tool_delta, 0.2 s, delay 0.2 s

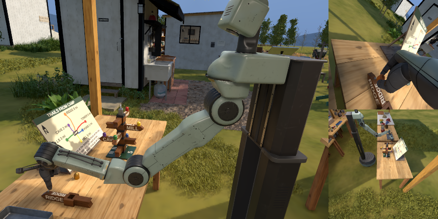R -497 655 782, -1 100 3, -47 -3 88, 7, tips 20 37 148, 22 72 150, 8 54 76, -14 52 67. Base. Camera 740, 2 33 94, 100 -5 0

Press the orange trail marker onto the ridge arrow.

R509504519500501500493t502517495i503484495m500499501r500500500 B500500500
